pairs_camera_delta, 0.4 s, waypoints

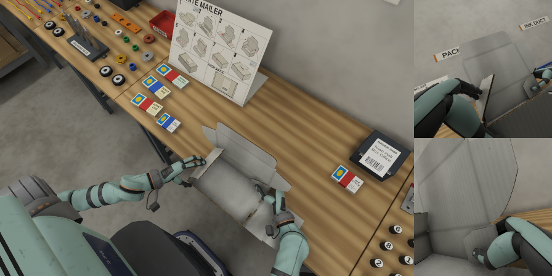R 170 155 811, -68 -34 65, 51 -86 8, 2, tips 15 36 102, 18 53 105, 4 49 104. L -37 118 803, 77 24 59, -48 82 30, 81, tips 14 7 103, 17 -91 104, 3 -89 106. Base. Camera 1678, -8 -47 -88

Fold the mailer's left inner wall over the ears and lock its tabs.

R: position x=-1 y=+1 z=+2 rotation rx=-0.2 ry=-0.3 rz=-0.4 grip=-2 thumb thumb_x=-6 thumb_y=+17 thumb_z=-9 index index_x=-2 index_y=-18 index_z=-7 middle middle_x=+0 middle_y=-6 middle_z=-3 | L: position x=+10 y=-1 z=+1 rotation rx=-7.8 ry=-1.2 rz=+8.5 grip=-7 thumb thumb_x=-1 thumb_y=-6 thumb_z=+2 index index_x=+0 index_y=+6 index_z=+2 middle middle_x=+0 middle_y=+4 middle_z=+0 | base forward=+0 left=+0 turn_left=+0.0
